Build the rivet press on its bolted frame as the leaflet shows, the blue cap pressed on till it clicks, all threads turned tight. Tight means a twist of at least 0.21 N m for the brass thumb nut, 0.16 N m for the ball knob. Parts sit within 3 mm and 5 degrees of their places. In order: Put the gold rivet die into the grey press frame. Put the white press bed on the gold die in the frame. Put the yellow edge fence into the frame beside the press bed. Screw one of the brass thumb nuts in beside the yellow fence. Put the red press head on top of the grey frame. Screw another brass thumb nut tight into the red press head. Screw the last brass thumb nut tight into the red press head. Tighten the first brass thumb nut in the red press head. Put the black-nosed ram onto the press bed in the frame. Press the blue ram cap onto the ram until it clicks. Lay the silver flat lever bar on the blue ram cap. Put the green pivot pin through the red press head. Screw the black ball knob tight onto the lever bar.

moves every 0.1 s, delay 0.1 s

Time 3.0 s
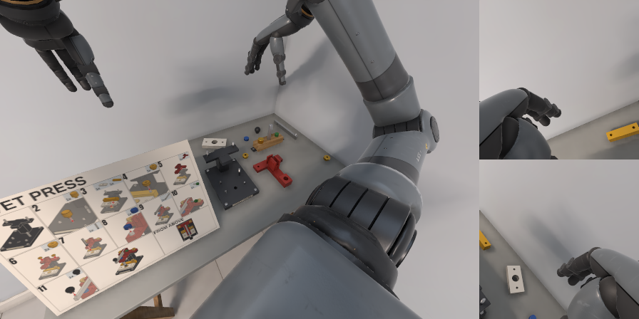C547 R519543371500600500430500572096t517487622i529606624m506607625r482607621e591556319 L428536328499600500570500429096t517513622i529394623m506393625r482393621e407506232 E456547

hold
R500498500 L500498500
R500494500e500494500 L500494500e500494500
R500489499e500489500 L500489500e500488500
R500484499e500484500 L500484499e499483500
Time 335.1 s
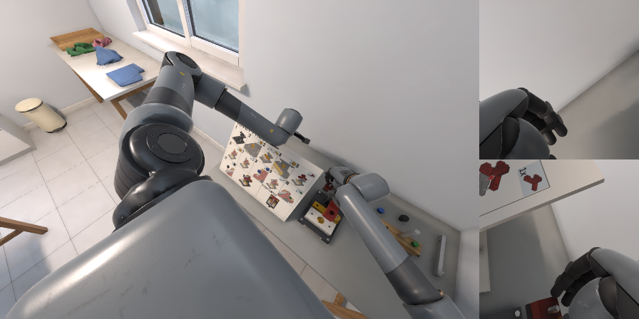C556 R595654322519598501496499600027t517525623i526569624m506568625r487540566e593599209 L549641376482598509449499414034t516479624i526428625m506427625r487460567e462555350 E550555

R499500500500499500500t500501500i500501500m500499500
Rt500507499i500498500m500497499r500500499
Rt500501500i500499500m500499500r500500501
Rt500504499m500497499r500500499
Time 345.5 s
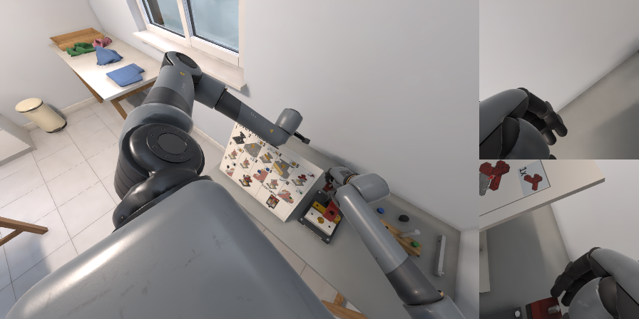C556 R595654322519598502496499600027t517526624i525569625m506568624r487540567e593599209 L549641376482598510450499414034t516479624i526428625m506427625r487460567e462555350 E550555

Rt500507498i500497499m500498499
R499500500500512501500t501509498i500496499m500497499r500500498
R500500501500532501500t501509498m500497499r500500497
R500500503500546500500t501507498i500497499m500497499
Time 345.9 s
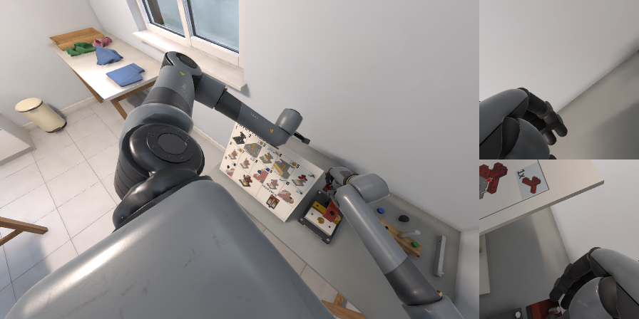C556 R595654322518598500507499600014t517533622i525564624m506564624r487540566e593600209 L549641376482598509450499414034t516479624i526428625m506427625r487460567e462555350 E550555

R500500503499551499500t500505498i500497499m500497499r500500497
R499500502500541499500t500502500i500499500m500499500
R499500501500521499500t500495501i500504501m500503501r500500501
R501500499500495499500t499488502i501508501m500507501r500500503
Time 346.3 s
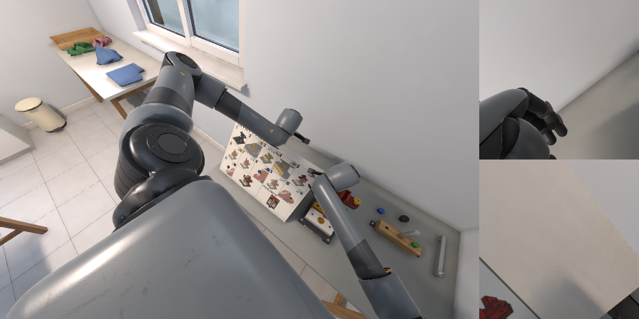C556 R595654323513599489564500577007t518538621i525561623m506562623r487540563e580607218 L549641375482598509450499414034t516479624i526428625m506427625r487460567e463555349 E550555

R501500497500469500500t499486502i501509501m500508501r500500504e523493479
R501501496500453500500i501508501m500506501
R501501497500447500500i501506501
R501500498500459500500t500504500i500497500m500496500
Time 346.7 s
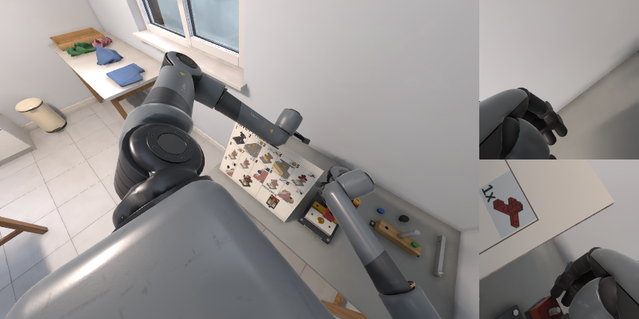C556 R595654323518598497522499598029t517525623i526570624m506570624r487540566e586604213 L549641376482598510449499414034t516479624i526428625m506427625r487460567e462555350 E550555

R500499500500480501500t500505500m500495500
R499499501m500495500
Rt500501500i500501500m500499500
R500500500500512500500t501508498i500497499m500497498r500500499
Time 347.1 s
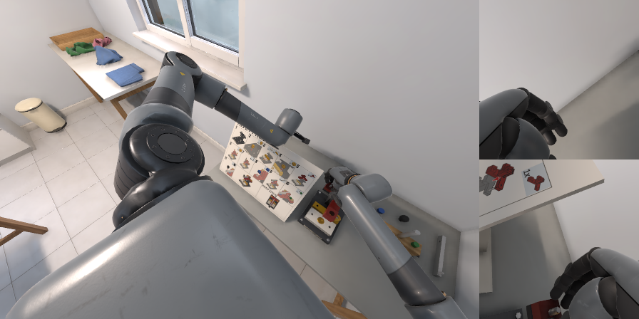C556 R595654322518598502494499600022t517528623i525567624m506566625r487540567e594599208 L549642375482598509450499414034t516479624i526428625m506427625r487460567e462555349 E550555

R500500501500532500500t502516495i499493498m500493497r500500497
R499500502500546500500t502523492i499488497m500490496
R499500503500551499500t499494502i500500501m500502502r500500501e467516528
R499499503500541499500t499489503
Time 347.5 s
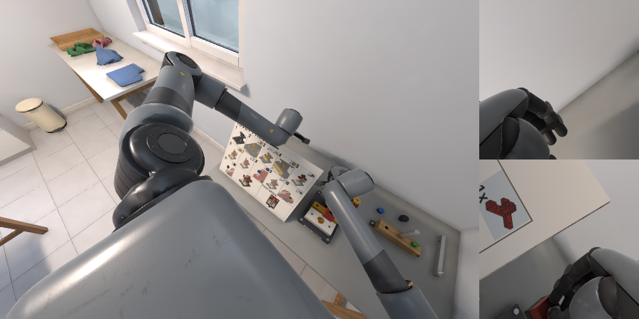C556 R595654323515599492542500591003t517540620i525559622m506559622r487540564e585605213 L549641376482598510450499414034t516479624i526428625m506427625r487460567e462555350 E550555

R501499502500521499500t500486503i501509502m500508502
R501501499500495499500t500489501i501508501m500508501
R501501497500469499500t500492500i501508500m500507500
R501501496500453500500i501507501e532487471
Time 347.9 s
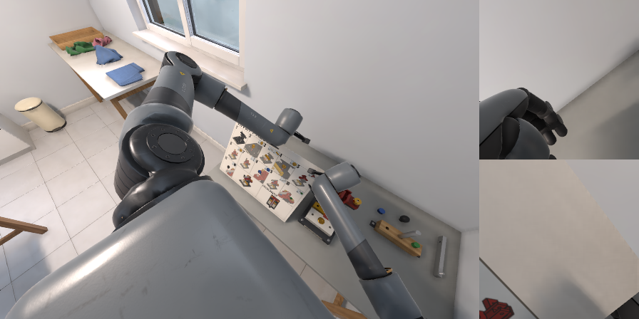C556 R595653323515598490556500583026t517525624i525567624m506569625r487540566e580607218 L549641375482598509450499414034t516479624i526428625m506427625r487460567e463555349 E550555

R501501497500447501500i500505500e538477475
R501499499501459501500i500502500
R500499500501480500500i500499500
hold
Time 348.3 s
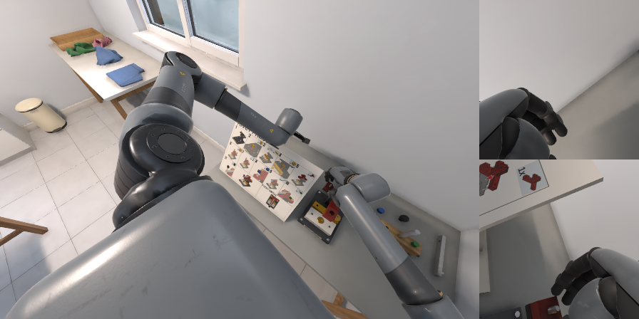C556 R595654322518598502496499600034t517522623i526573624m506572625r487540566e593600209 L549641376482598509450499414034t516479624i526428625m506427625r487460567e462555350 E550555

hold
hold
hold
hold
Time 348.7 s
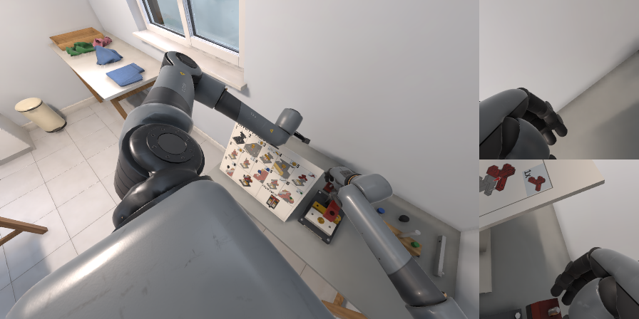C556 R595654322518598502494499600033t517522623i526572625m506572625r487540566e594599208 L549641376482598509450499414034t516479624i526428625m506427625r487460567e463555350 E550555

R500500499
hold
hold
hold
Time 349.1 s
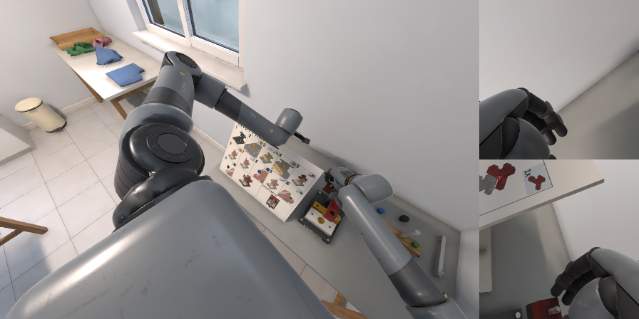C556 R595654322518598502494499600033t517522623i526572625m506572625r487540566e594599208 L549641375482598509450499414034t516479624i526428625m506427625r487460567e462555350 E550555

R500500500500499501500t500501500i500499500m500499500
Rt501508499i500495499m500496499r500500499
R500499499t500504500i500495500m500495500r500500501
Rt500508500i499491500m500491500
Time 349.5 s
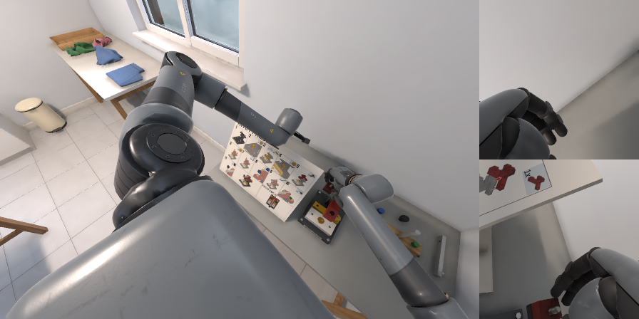C556 R595654322518598502493499600028t517525623i526569624m506570624r487540566e594599208 L549641375482598509450499414034t516479624i526428625m506427625r487460567e462555350 E550555

Rt500509501i499490501m500489501r500500501
R500500500i500495500m500495500
Rt500503500i500495500m500495500
Rt500502499i500496499m500497499
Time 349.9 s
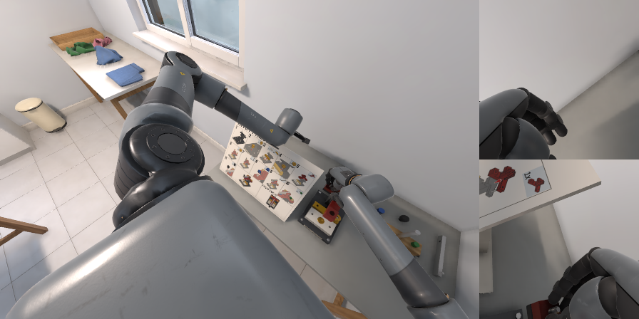C556 R595653322517598502493499600010t517534624i525561625m506560625r487540567e594599208 L549641376482598509450499414034t516479624i526428625m506427625r487460567e462555350 E550555

Rt501512495i499490497m500492497r500500497
Rt502522491i499486495m500489495
Rt502521491i499488495m500490495r500500497
Rt501511496i500494498m500496498r500500497
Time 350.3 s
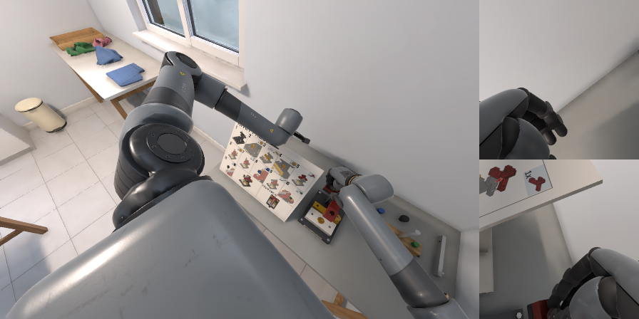C556 R595654322517598502493499600000t517541621i524553623m506553622r487540565e594599208 L549641376482598509450499414034t516479624i526428625m506427625r487460567e462555350 E550555

Rt501506498i500498499m500498499r500500497
Ri500497499r500500497
Rt501504499i500499500m500499500r500500497
Rt500501500i500500501m500501500
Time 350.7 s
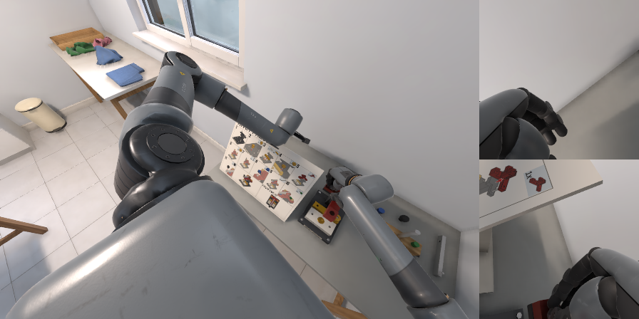C556 R595654322517598502493499600000t518541621i524553623m506554622r487540561e594599208 L549641376482598509450499414034t516479624i526428625m506427625r487460567e462555350 E550555

R501500501500501500500r500501497
R501500501500505500500t500499501m500501501
R501500501500510500500r500501499
R501501501500512500500r500501501
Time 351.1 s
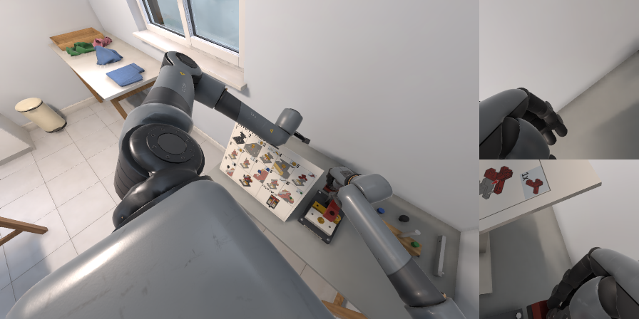C556 R595653322517598501498499600000t517539622i524553624m506555623r487541558e594599208 L549641376482598509450499414034t516479624i526428625m506427625r487460567e463555350 E550555

R500501500499512499500r500500502
R500501500499513499500t499500500r500500503
R501501500500512500500t500499500i500501500r500499503
R500500500500507500500r500499503
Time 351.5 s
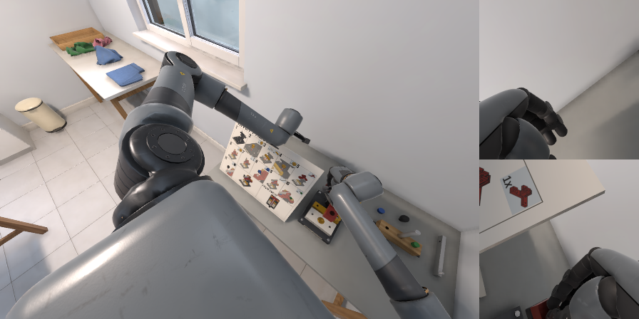C556 R595653322518598497517500599000t517538623i524553624m506555624r487541560e590603210 L549641376482598509450499414034t516479624i526428625m506427625r487460567e463555350 E550555

hold
Rr500500502
Rt500499501i500505501m500502501r500500504
R501500500500501500500m500503501
R501500500500505500500i500505501
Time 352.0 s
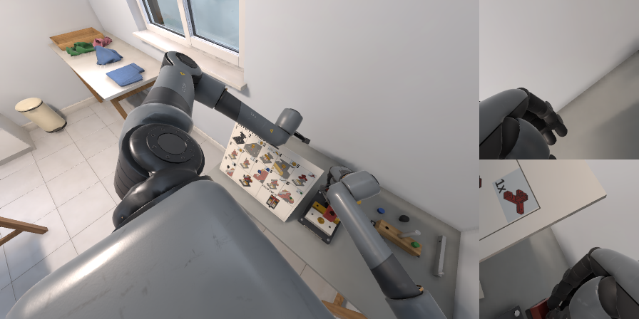C556 R595653322518598497521500598002t517537623i524555624m506556624r487541564e588603210 L549641375482598509450499414034t516479624i526428625m506427625r487460567e462555350 E550555

R500501500500508500500i500504500m500501500
R499501500500506500500
hold
Ri500502501
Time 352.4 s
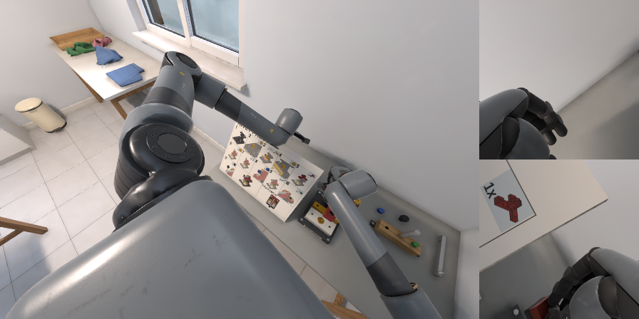C556 R595653322517598495529500596006t517536624i525559624m506558625r487541566e587604212 L549641376482598509450499414034t516479624i526428625m506427625r487460567e462555350 E550555

Ri500501501m500499500
R500500500500501500500
R500500500500505500500i500501501
R500501501500508500500
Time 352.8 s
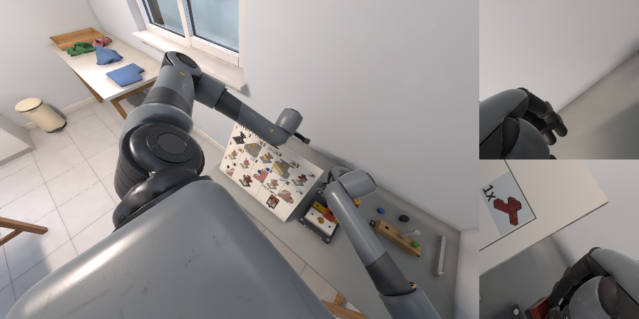C556 R595653322517598495531500595006t517536624i525559625m506558625r487541566e587605212 L549641376482598509450499414034t516479624i526428625m506427625r487460567e462555350 E550555

R500501501500506500500i500500501m500499499
hold
Ri500501500
R500501499
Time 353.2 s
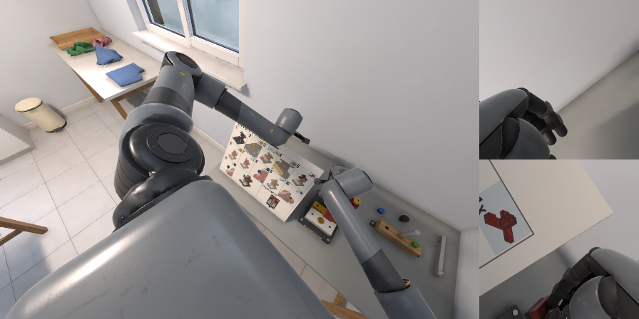C556 R595653322517598494537499593005t517536624i524557625m506558624r487541566e585605213 L549641376482598509450499414034t516479624i526428625m506427625r487460567e463555350 E550555

R500501499500501500500
R500501500500505500500
R500501500500509500500
hold
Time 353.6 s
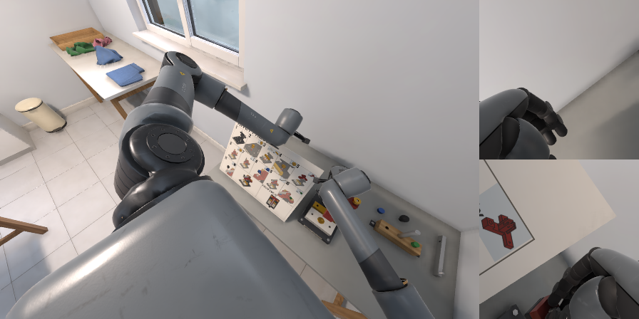C556 R595653322516598493542499591006t517536624i524558625m506558624r487541566e584606213 L549641376482598509450499414034t516479624i526428625m506427625r487460567e462555350 E550555

Rm500499500
R501501500500501500500
hold
hold
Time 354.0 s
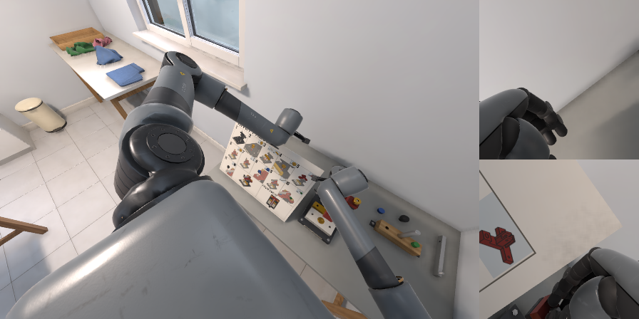C556 R595653323516598493546499589005t517536624i524557624m506558625r487541566e583606214 L549641376482598509450499414034t516479624i526428625m506427625r487460567e462555350 E550555

R500500500499507500500
R500500500499514500500
R501501500500511500500m500498499
hold
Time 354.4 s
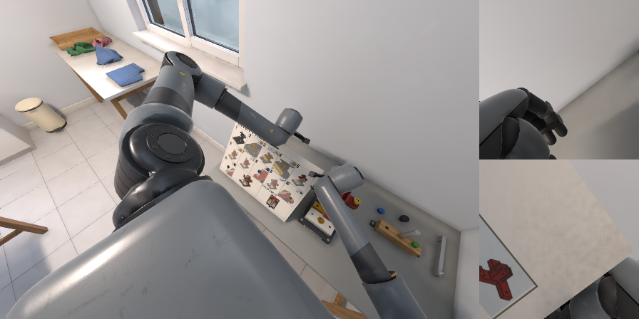C556 R594653323514598490556500583006t517536624i524558625m506558625r487541566e581607216 L549641375482598509450499414034t516479624i526428625m506427625r487460567e462555350 E550555

hold
hold
hold
R501501499500505500500
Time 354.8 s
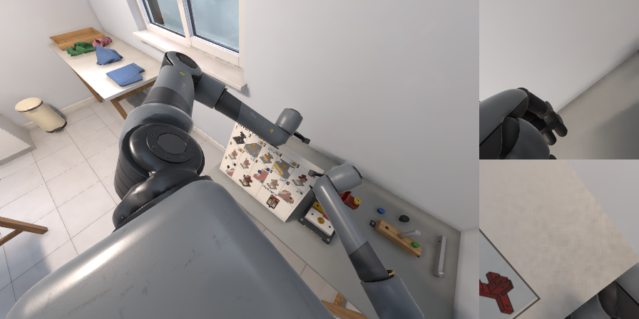C556 R595653323514599490557500582005t517536624i524558625m506558624r487541566e580607217 L549641375482598509450499414034t516479624i526428625m506427625r487460567e462555350 E550555

R501501499500509500500
R501501499499507500500
hold
hold
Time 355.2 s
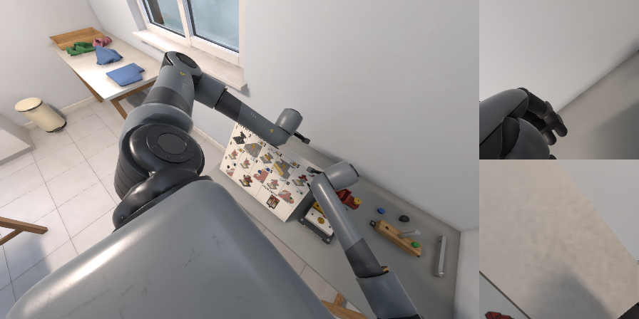C556 R595653323513598489564500577005t517536624i524557624m506558625r487541566e579607219 L549641375482598509450499414034t516479624i526428625m506427625r487460567e463555349 E550555

Rt500497500i500504501m500501500
Rt500492500i501511501m500507500
Rt500487500i502518500m500515499
Rt500488500i502520500m500516499
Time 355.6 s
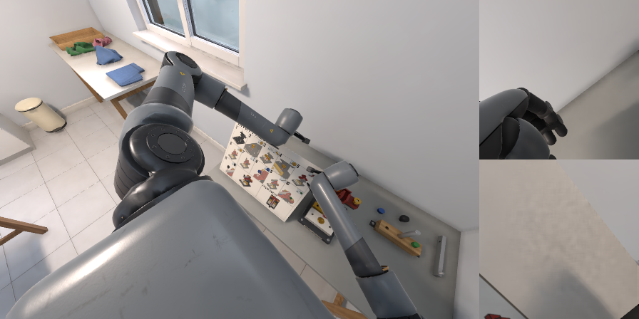C556 R595653323513598488564500577014t517532624i525561625m506562625r487541566e579607219 L549641375482598509450499414034t516479624i526428625m506427625r487460567e463555350 E550555

Ri502518499m500513499
Ri501508500m500504501
Ri500497500m500498501
Ri499493501
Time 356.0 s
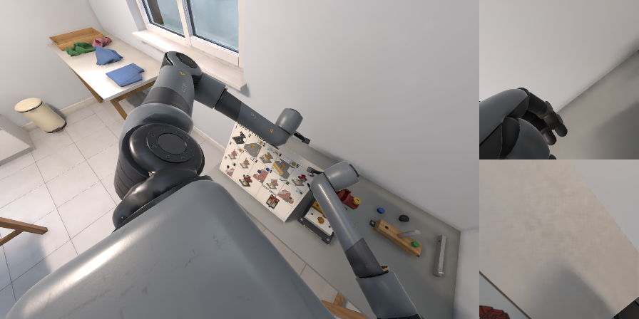C556 R595654322513598488565501576040t517522624i527580624m506576624r487541566e578607219 L549641375482598509450499414034t516479624i526428625m506427625r487460567e462555350 E550555

R499499501i499493500m500497500
hold
hold
R501500499500479500500i500501500e516495484
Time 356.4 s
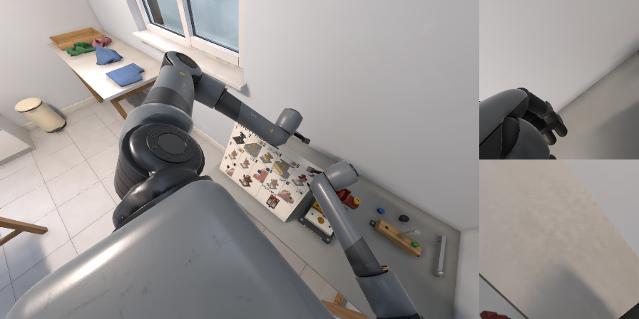C556 R595654323513598488564501577035t517521624i526572624m506573625r487541566e579607219 L549641376482598509450499414034t516479624i526428625m506427625r487460567e462555350 E550555

R501499498501457500500i500499500m500499500
R502499496501449500500
R502499496501452500500i500499500e535476481
R502499498501470500500
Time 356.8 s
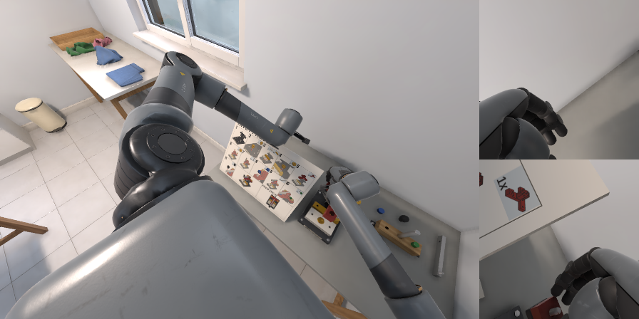C556 R595654322518598498511500599034t517521624i526571624m506572625r487541566e588604211 L549641376482598510450499414034t516479624i526428625m506427625r487460567e462555350 E550555

hold
hold
hold
hold
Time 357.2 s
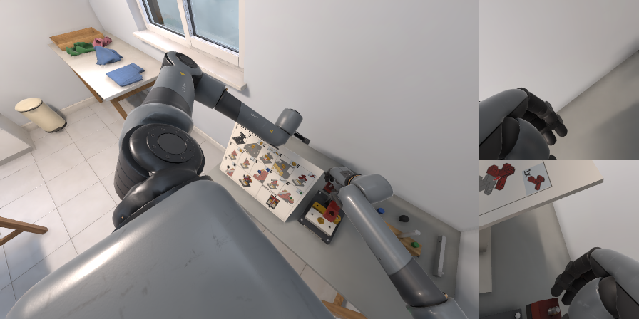C556 R595654322518598502494499600034t517521624i526571624m506572625r487541566e594599208 L549641375482598509450499414034t516479624i526428625m506427625r487460567e463555349 E550555

hold
hold
hold
hold
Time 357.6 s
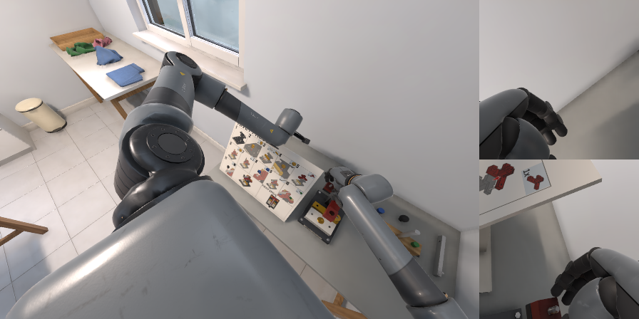C556 R595654322518598502494499600034t517521624i526571624m506572625r487541566e594599208 L549641376482598509450499414034t516479624i526428625m506427625r487460567e462555350 E550555

R500500499t500503499m500499499
R500500498t500509498i500497500m500496499r500500499
Rt500505500i500496500m500495500r500499500
Rt500508500i499491500m500491500
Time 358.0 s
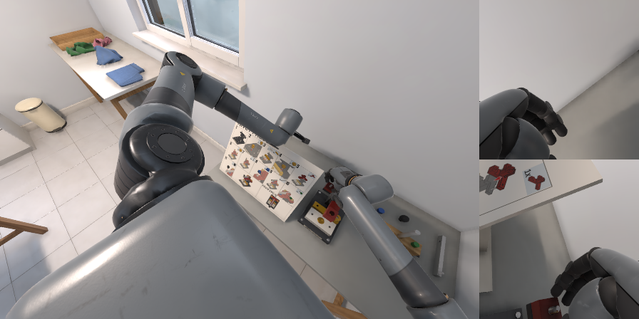C556 R595654322518598502494499600027t517526623i526570624m506569624r487541566e594599208 L549641376482598509450499414034t516479624i526428625m506427625r487460567e462555350 E550555

Rt500508501i499489500m500489501r500500501
Rt500505499i500497499m500498499r500501500
Rt502520493i499490497m500491496r500501498
Rt504532485i499484493m500485492r500500497
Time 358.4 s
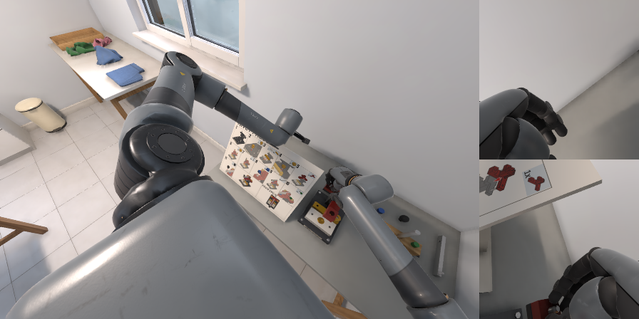C556 R595654322518598502494499600011t517534623i525562624m506561624r487540567e594599208 L549641375482598509450499414034t516479624i526428625m506427625r487460567e463555350 E550555

Rt504532484i499482494m500483493r500500497
R500498501500499500500t504526487m500489496r500500497
Rr500500497
Rt504523489r500500497
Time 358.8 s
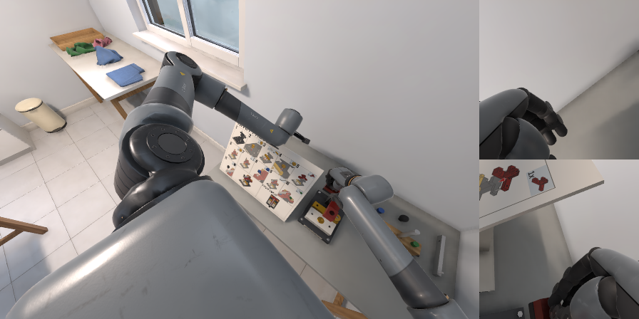C556 R595654322518598502493499600000t518545619i524554622m506553621r487541563e594599208 L549641376482598510450499414034t516479624i526428625m506427625r487460567e463555350 E550555

Rt502516493i499492497m500492496r500500497
Rt502510496i500494498m500496498
Rt502505499i500496499m500498500r500501497
R503504501t501500500i500497499m500501500
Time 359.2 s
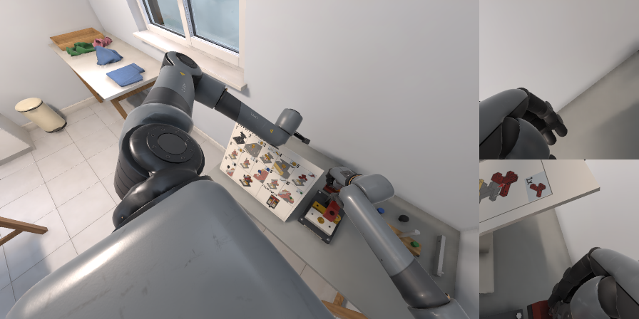C556 R595653322518598502493499600000t517548619i524555623m506551621r487541559e595599208 L549641376482598510450499414034t516479624i526428625m506427625r487460567e463555350 E550555

Rt501497501i500498499m500502501r500501498
Rt500497502i500498500m500502501r500501498
R503504501500501500500t500495503i500499500m500502502r500501499
R503504500499506500500t500498501i500497499m500501501
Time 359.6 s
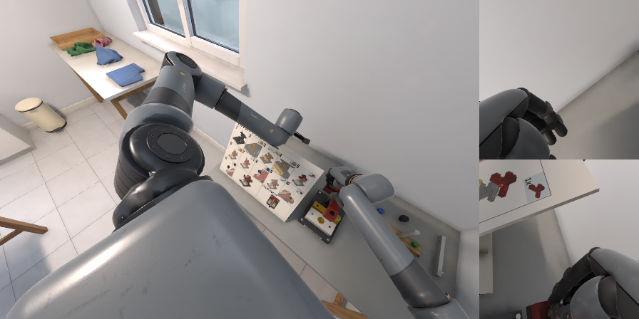C556 R595653322518598503493498600000t518546620i524556624m506552622r487542557e595599208 L549641376482598510450499414034t516479624i526428625m506427625r487460567e463555350 E550555

R503505500499511500500t500497501i500498499m500501500
R503505500500512500500t500496502m500502501r500500501
R503505500500512500500t500495502i500499500r500499502
R502505500499513500500t499490504i500502501m500504502r500498507
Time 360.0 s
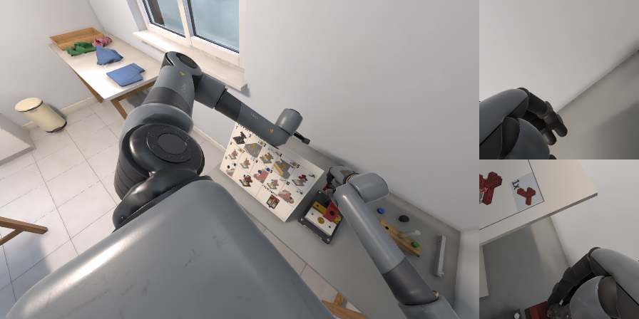C556 R595652322518598500507498600000t518545620i524556624m506554623r486543557e592601209 L549641376482598509450499414034t516479624i526428625m506427625r487460567e463555350 E550555

R502506500499513500500t499488504
Rt499488503r500499506
R501502500500503500500t499495501r500500505
R501500499t500500499
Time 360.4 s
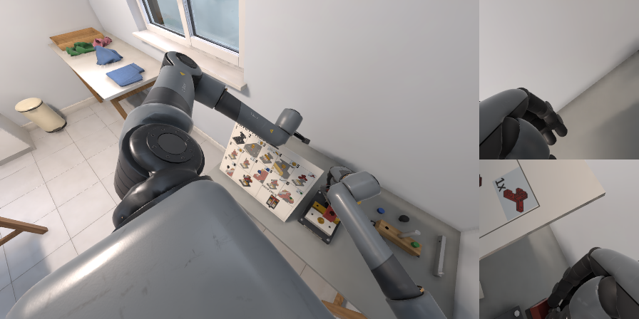C556 R595654322517598497521499598007t517534624i524557624m506557625r487540564e588603210 L549641375482598509450499414034t516479624i526428625m506427625r487460567e462555350 E550555

Rt500503499r500500502
hold
R500501500500504500500
R500501500500508500500
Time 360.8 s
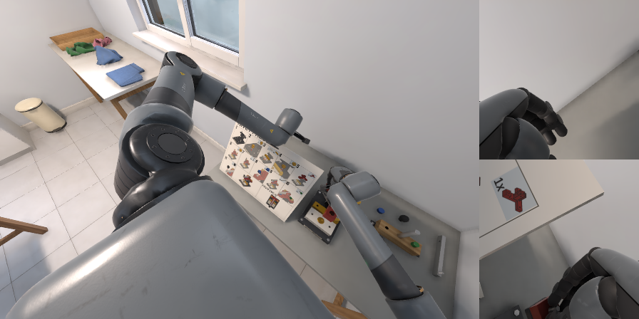C556 R595653322517598497522499598006t517535623i524558625m506558625r487540567e588604210 L549641376482598509450499414034t516479624i526428625m506427625r487460567e462555350 E550555

R500501500500507500500
hold
hold
hold
R500500500500505500500
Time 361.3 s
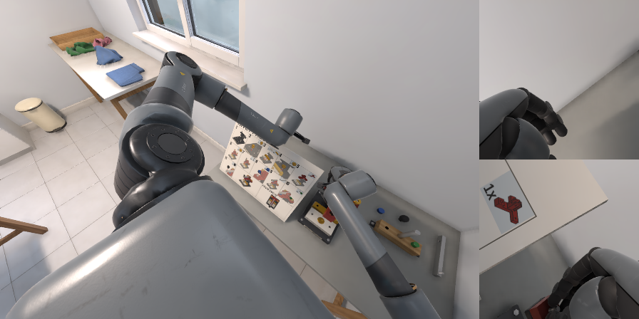C556 R595654322517598496529499596006t517536623i524557625m506558625r487540567e587605211 L549641376482598509450499414034t516479624i526428625m506427625r487460567e463555350 E550555

R500500500500509500500m500499499
R500501500500507500500i500501500
hold
hold
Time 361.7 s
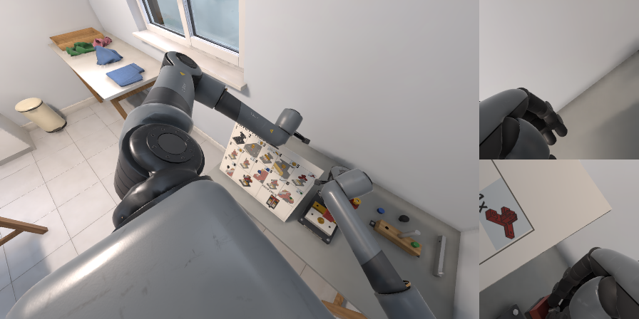C556 R595654322516599494538499593006t517536623i524557625m506558625r487540567e585606212 L549641375482598509450499414034t516479624i526428625m506427625r487460567e462555350 E550555

hold
R500500500499507500500
R500500501499514500500
R500500501500511499500
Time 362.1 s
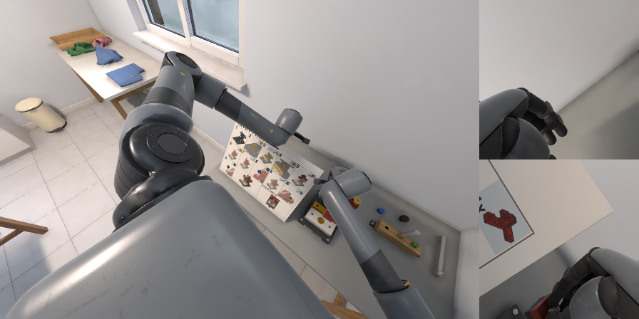C556 R595654322516598493542500591006t517536623i524558624m506559625r487540567e584606213 L549641376482598509450499414034t516479624i526428625m506427625r487460567e462555350 E550555

Rm500497499
hold
Ri500501501
hold
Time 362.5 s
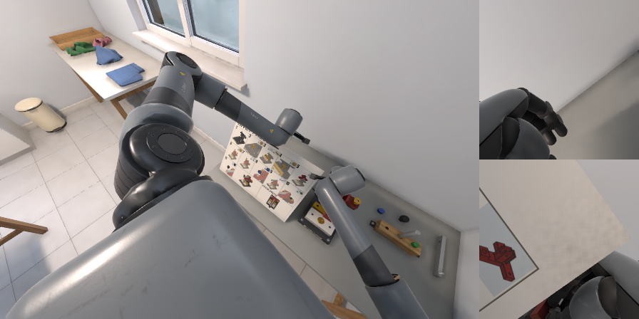C556 R595654322516598491550500587006t517536623i524558624m506558624r487540567e582607215 L549641375482598509450499414034t516479624i526428625m506427625r487460567e463555350 E550555

R501500499500501500500m500497500
R501501499500508500500
R501501499500514500500
R501501499500511500500i500501500
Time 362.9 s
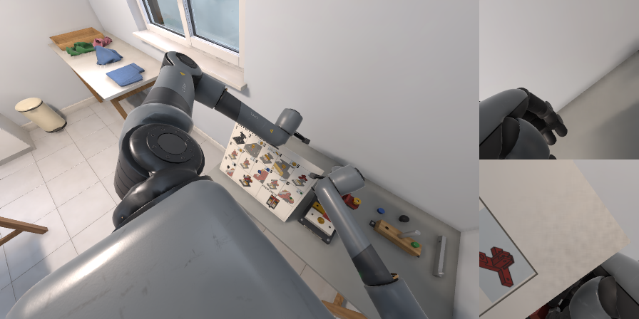C556 R595653323515598491554499584006t517536623i524558625m506558625r487540567e581607216 L549641375482598509450499414034t516479624i526428625m506427625r487460567e463555350 E550555

hold
Rm500497498
hold
Rt500497500i500504500m500500498
